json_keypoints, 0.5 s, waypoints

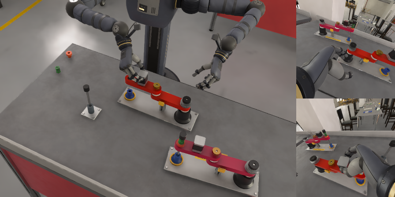R 616 152 191, 4 72 -69, 100 -4 1, 31, tips 15 23 124, 23 69 125, 6 69 125, -10 43 55, -22 42 50. L 501 385 142, 38 -66 -64, -87 -50 0, 56, tips 15 -11 124, 24 -82 126, 6 -82 125, -10 -40 66, -22 -40 59. Base. Camera 1445 437 1077, -62 -18 -77, -34 94 5
{"right": {"points": [611.9, 64.9, 273.2, 590.8, 153.0, 190.4, 642.2, 150.7, 190.9], "thumb": [15.0, 22.8, 124.2], "index": [22.8, 69.3, 125.1], "middle": [6.3, 69.1, 125.4], "ring": [-10.1, 43.4, 55.5], "little": [-22.0, 42.0, 50.4]}, "left": {"points": [455.4, 464.2, 218.8, 468.2, 365.5, 141.7, 534.3, 403.6, 141.6], "thumb": [15.3, -11.0, 124.3], "index": [23.6, -82.1, 125.5], "middle": [5.9, -82.4, 125.5], "ring": [-10.1, -39.9, 66.1], "little": [-21.8, -39.5, 59.1]}, "base": [0.0, 0.0, 0.000]}

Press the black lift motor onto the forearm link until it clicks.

{"right": {"points": [611.9, 65.2, 262.8, 598.2, 152.8, 180.0, 634.6, 151.2, 180.3], "thumb": [18.1, 63.7, 107.2], "index": [20.8, 48.4, 118.4], "middle": [5.3, 47.3, 116.4], "ring": [-10.2, 43.7, 55.3], "little": [-21.6, 42.0, 50.4]}, "left": {"points": [455.9, 464.4, 218.5, 468.9, 365.7, 141.4, 534.6, 403.7, 141.3], "thumb": [15.5, -11.0, 124.4], "index": [23.6, -81.6, 125.5], "middle": [5.8, -82.3, 125.5], "ring": [-10.2, -40.2, 65.5], "little": [-21.8, -39.7, 59.1]}}
